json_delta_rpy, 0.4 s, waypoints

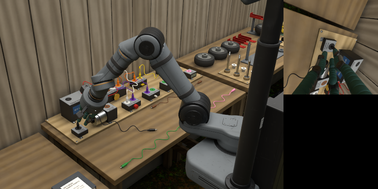R 647 242 102, 54 -2 -84, 41 88 24, 21. Base. Camera -398 932 937, 61 -61 -50, -70 -71 1

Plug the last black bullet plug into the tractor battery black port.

{"arm": {"position": {"x": -44.6, "y": -51.2, "z": 17.0}, "rotation": {"roll": -7.6, "pitch": 21.1, "yaw": 7.0}}}
